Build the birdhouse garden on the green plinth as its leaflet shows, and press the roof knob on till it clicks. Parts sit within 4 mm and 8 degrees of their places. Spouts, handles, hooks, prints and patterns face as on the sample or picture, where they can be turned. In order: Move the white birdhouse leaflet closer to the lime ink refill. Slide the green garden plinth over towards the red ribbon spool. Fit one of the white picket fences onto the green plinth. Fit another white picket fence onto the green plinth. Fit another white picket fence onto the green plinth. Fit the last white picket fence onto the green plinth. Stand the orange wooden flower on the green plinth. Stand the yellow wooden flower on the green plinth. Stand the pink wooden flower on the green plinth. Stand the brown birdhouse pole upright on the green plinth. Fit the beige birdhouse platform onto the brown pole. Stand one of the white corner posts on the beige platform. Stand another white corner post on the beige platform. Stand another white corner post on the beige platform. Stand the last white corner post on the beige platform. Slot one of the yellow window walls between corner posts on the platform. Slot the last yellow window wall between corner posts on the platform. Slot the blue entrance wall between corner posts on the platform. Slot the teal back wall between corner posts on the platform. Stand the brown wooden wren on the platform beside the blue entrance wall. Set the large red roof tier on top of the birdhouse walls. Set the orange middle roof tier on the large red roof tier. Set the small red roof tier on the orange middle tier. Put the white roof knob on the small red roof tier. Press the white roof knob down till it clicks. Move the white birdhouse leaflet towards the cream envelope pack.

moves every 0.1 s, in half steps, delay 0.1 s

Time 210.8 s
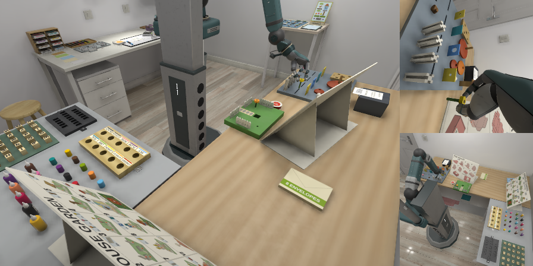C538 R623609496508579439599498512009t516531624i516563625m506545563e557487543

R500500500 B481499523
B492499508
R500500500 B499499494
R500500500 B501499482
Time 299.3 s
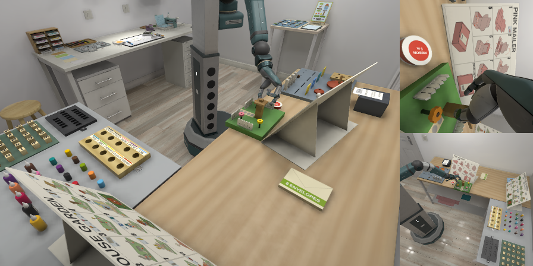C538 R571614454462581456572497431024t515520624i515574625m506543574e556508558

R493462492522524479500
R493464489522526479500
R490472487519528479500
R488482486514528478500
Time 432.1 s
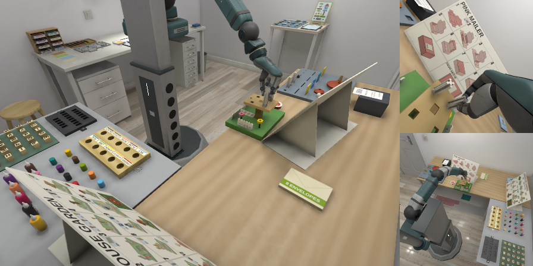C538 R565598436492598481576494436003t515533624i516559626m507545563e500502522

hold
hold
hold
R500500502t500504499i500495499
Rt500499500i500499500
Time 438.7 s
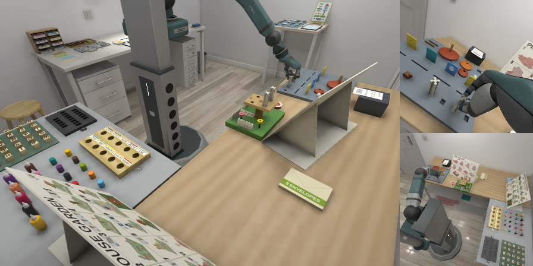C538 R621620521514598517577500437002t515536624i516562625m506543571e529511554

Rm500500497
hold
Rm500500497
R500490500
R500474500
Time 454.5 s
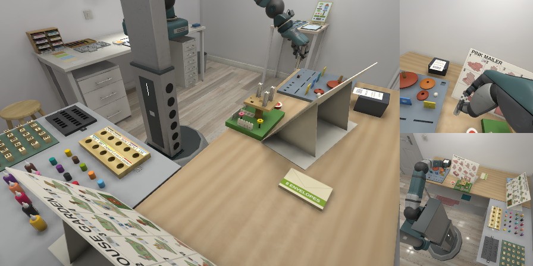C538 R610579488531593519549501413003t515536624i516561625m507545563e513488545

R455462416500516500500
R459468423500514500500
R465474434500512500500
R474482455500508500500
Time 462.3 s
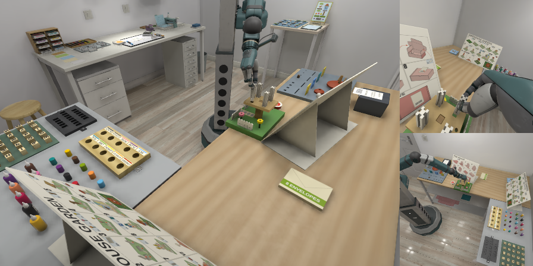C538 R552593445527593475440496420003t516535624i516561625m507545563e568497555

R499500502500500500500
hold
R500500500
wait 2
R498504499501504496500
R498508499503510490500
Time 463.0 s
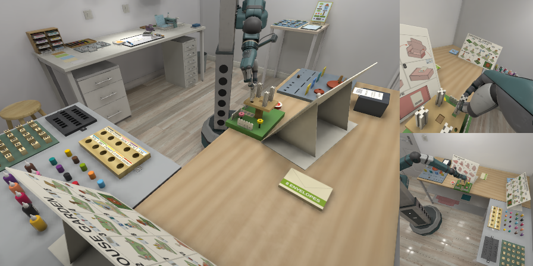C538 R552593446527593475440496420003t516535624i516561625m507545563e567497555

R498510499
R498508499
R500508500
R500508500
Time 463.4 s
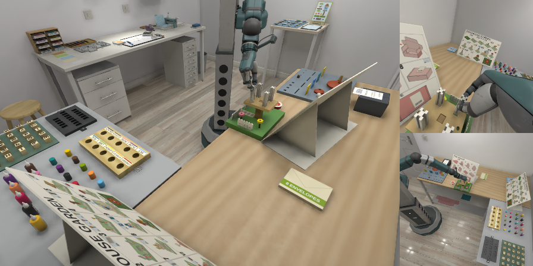C538 R552595445530592475437499422003t516535624i516561625m507545563e567499554

R502510501
R502512501
R504512499
R504510499
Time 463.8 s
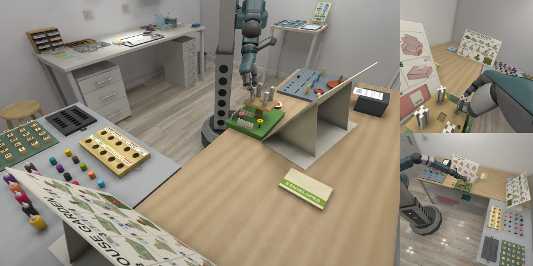C538 R552598445530592475437499422003t516535624i516561625m507545563e567500554

R503506499500500500500
R502506501
hold
hold
hold
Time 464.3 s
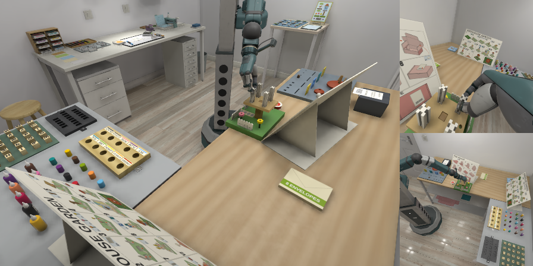C538 R553598445530592475437499422003t516535624i516561624m507545563e567501554

R502502501t500504499i500497499
R502500501t500499500i500499500
Rt500498500i500502500
Rt500496500i500504500
Rt500491500i500507500m500500502
Ri500507501m500500504
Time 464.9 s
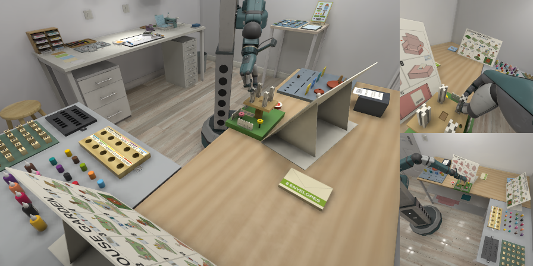C538 R553598445530592475437500422007t515532624i516564625m507545563e567501554

Ri500503501m500500506
Rt500498500m499500506
R500496500t500506500i500496500m499499508
R500480500i500495500
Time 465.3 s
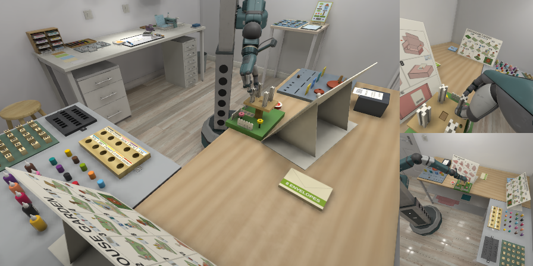C538 R553598445530592475437500422017t515525624i516569626m506544570e567500554

R501464503i500495500
R512458508501494503500t500502499i500498499m500500501
R527460515502488507500t500504499i500496499m500500498
R548476528503480511500t500501500m500500499
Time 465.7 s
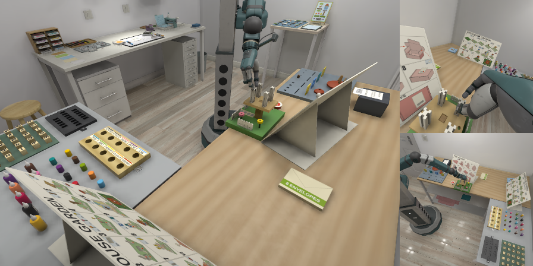C538 R555591446529593476439499421007t516531624i516564625m506543574e569494556

R565490539503474516500t500502500i500496500m500500498
R573502546503470518500i500498500m500500497
R577508547503468518500t500502500i500498500
R577512547502468520500t499498500i499502500m500500502
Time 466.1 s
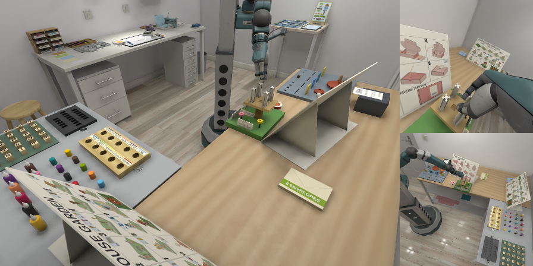C538 R568590455522596483456494411003t516533624i516560625m506544571e575486560

R575512547503466518500m500500502
R575514547503468518500m500500502
R576516545503468518500m500500502
R574516544503466518500
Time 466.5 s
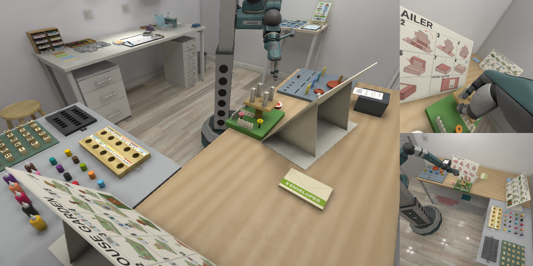C538 R583593465512599488479491403006t515531624i515562625m506544573e582481563

R573516546500466519500m500500501
R572516546501468517500
R572516546501468517500
R570520543499466516500
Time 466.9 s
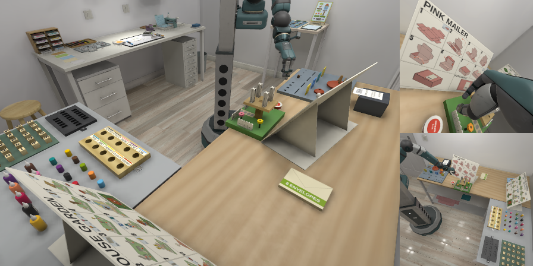C538 R597596475501600490505490401006t515531624i515562625m506543574e589478565

R570522543499466516500
R568524543499468516500
R568524543499468516500
R568528543497466516500
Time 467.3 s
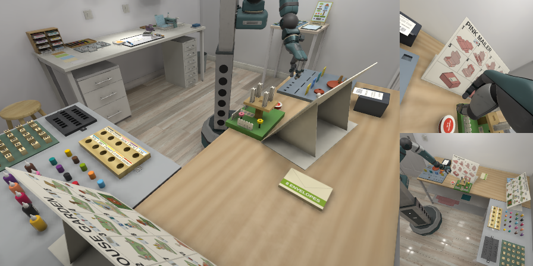C538 R610601484491599488530491405007t515531624i515562625m506543574e596478566

R568530543497466516500
R566532542497466516500
R565532541497466516500
R565532539495466515500
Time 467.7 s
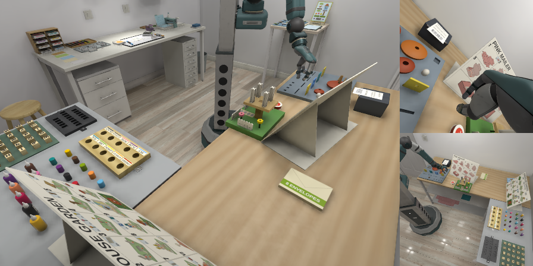C538 R624607492483597483554494416007t515531624i515562625m506543574e603480566

R565532539495468515500
R559534538496470513500
R552532533496474511500
R536530524498482508500
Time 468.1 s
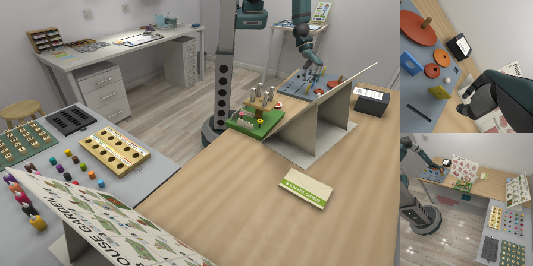C538 R636614500477594474572499431007t515531624i515562625m506543574e611484566

R521524513499490504500
R510516507499496502500
R505508504
R504504501500498500500
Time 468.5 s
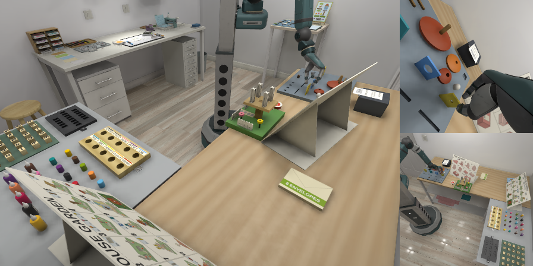C538 R640618502476593472577500436007t515531624i515562625m506543574e614487565

hold
R500500500500500500500
hold
hold
hold
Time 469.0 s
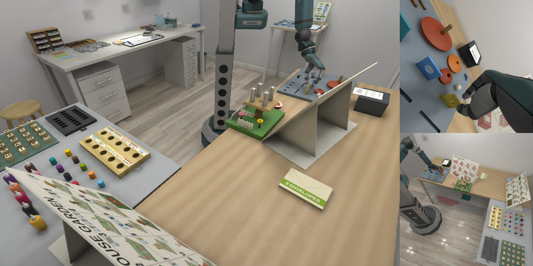C538 R640619502476593472577500436007t515531624i515562625m506543574e614487565

R501512503
R503522505
R503518505
hold
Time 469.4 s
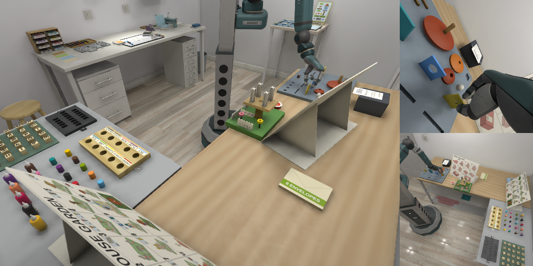C538 R640622503476593472577500436007t515531624i515562625m506543574e614489564

hold
hold
Rt500504500i500497500
hold
hold
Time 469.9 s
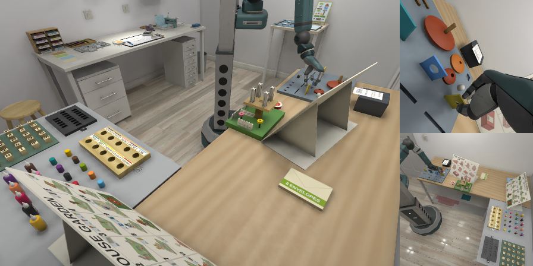C538 R640622503476593472577500436004t515533624i515561625m506543574e615489564

Rt500503500i500497500
Rt500503500i500497500
Rt500503500i500496500
Rt500503500i500496500
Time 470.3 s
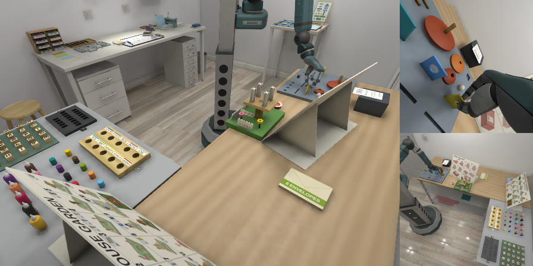C538 R640622503477593472577500436000t515537624i516557625m506543574e615489564

Rt500503500i500496500
Rt500503500i500496500
Rt500501499i500498499
Rt501503499i501497499m500500497
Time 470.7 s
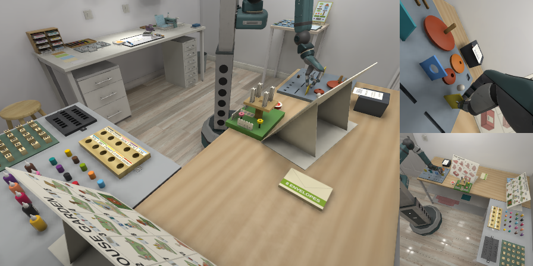C538 R640622503477593472577500436000t515538624i516555626m506543574e615489564

Rt501505499i501495499
Ri501496499m500500497
Rm500500497
hold
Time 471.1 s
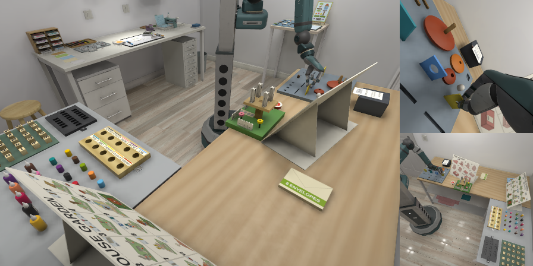C538 R640622503477593472577500436000t515539625i517554626m506544571e615489564

hold
R500486500
R500474500
R500472500
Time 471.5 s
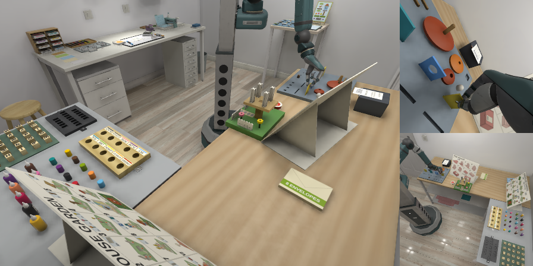C538 R640619503477593472577500436000t515539624i517555626m506544569e614487565

R499480502
R500486500
R500492500
R500496500
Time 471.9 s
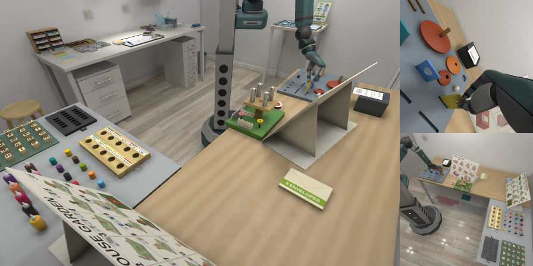C538 R640616503477593472577500436000t515539624i517555626m506544569e613485566

hold
hold
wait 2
R492486491500502500500
R483472480500506500500
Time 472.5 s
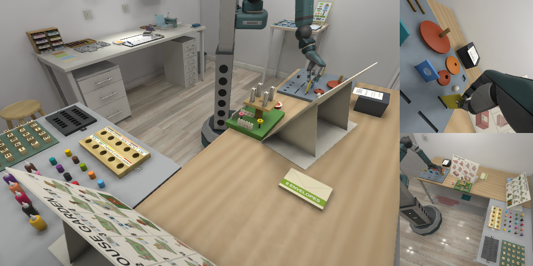C538 R640615503476593472577500436000t515539624i517555626m506544569e613484567

R462472461500510500500
R441482442500514500500
R427490427500518500500
R420494422500520500500
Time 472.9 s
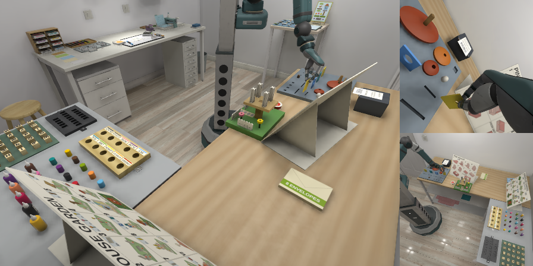C538 R629610492474593474570500429000t515539624i517555626m506544569e606483564

R418496422500520500500
R416498421500518500500
R416502419497516501500
R416506419497516501500
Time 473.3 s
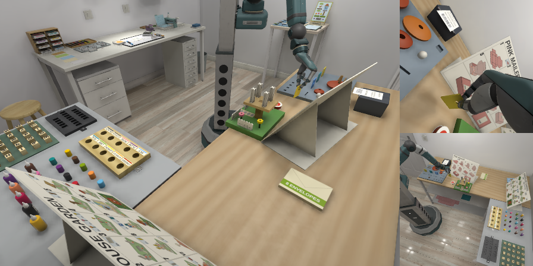C538 R612610475471593478560500420000t515539624i517555626m506544569e597489559

R420508427500516500500
R429512438500514500500
R451522457497508501500
R472530476497504501500
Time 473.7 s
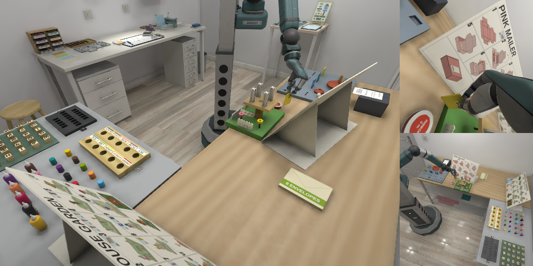C538 R598613462469593481552500415000t515539624i517555626m506544569e591497553

R488526490501504498500
R497516495502508494500
R499506497503514490500
R499502496505520485500
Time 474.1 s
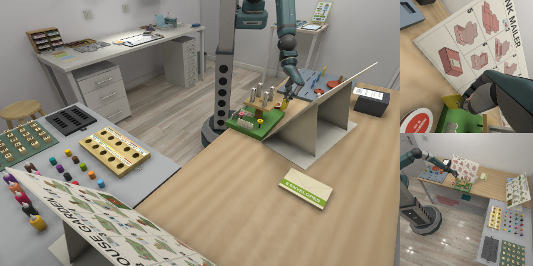C538 R596617460471595484547500412000t515539624i517555626m506544569e590501552

R498502493508524482500
R499502491509528478500
R499500491507530477500
R498498493507530477500
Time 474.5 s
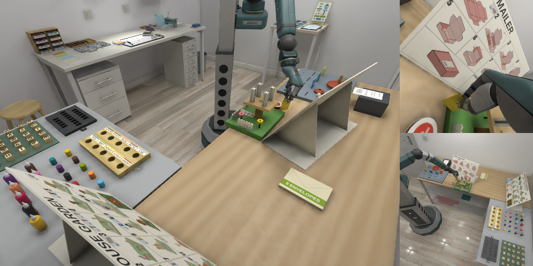C538 R597617459484599494528499404000t515539625i517554626m506544569e589503551

R496498492505532478500
R496500492503532478500
R496500492501532477500
R495500494501532477500
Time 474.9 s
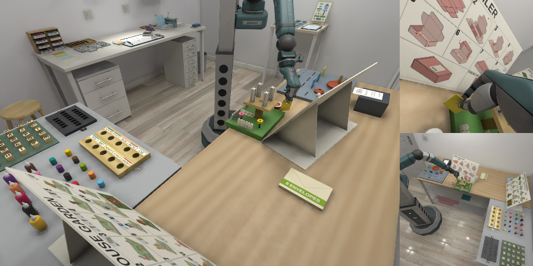C538 R597617458500600499505499400000t515539625i517554626m506544569e588504551

R495500494499530477500
R495500496498530479500
R495502496496530478500
R495502496495530477500
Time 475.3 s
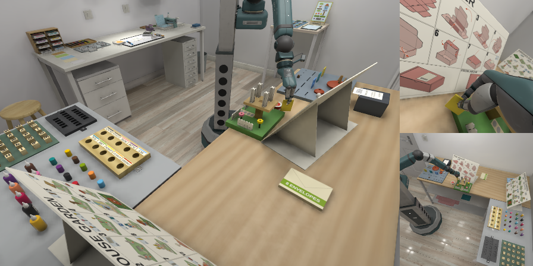C538 R596617457516599496482499402000t515539625i517554626m506544569e587504551

R495502496495530477500
R494502498493530477500
R494502498491530476500
R494502498489528476500
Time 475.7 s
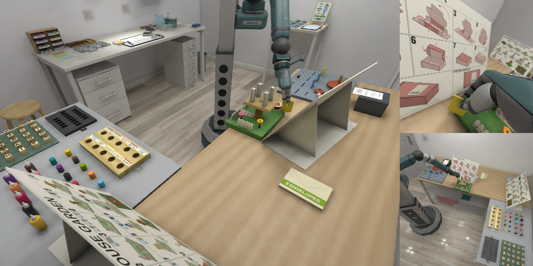C538 R596617455532594486461499408000t515539625i517554626m506544569e586505550

R494502500487528475500
R494504500487526475500
R494504500486524477500
R496502501486520479500
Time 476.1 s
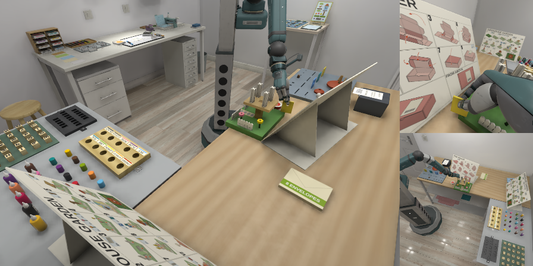C538 R595618455544585470444500417000t515539625i517554626m506544569e585505550

R496502501488516484500
R497502501491510489500
R497502501495506494500
R500500500499502497500
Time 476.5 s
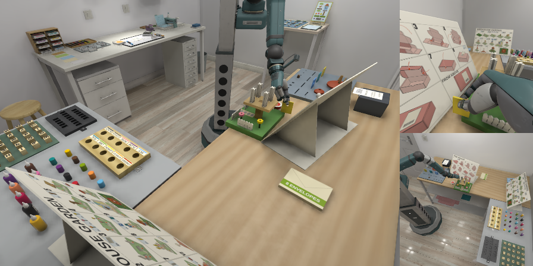C538 R595618455548578461437500422000t515539625i517554626m506544569e584506550

R500500500
hold
hold
R500482500
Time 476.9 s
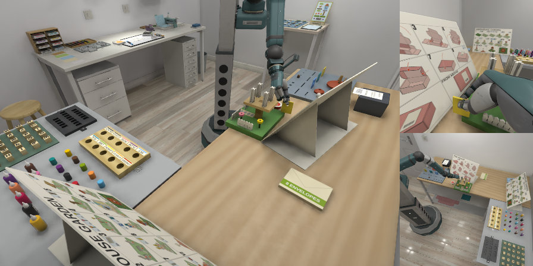C538 R594618455548578461437500422000t515539625i517554626m506544569e584506550

R498464499
R492446498
R485438500502502501500
R474424496503502503500
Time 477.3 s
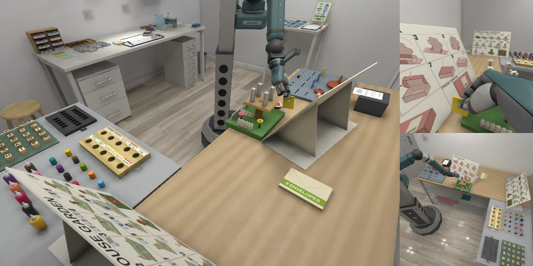C538 R593608454548578461436500423000t515539625i517554626m506544569e584499553

R464416495503502505500
R456410494503502505500
R449410495505504506500
R441414494506504506500
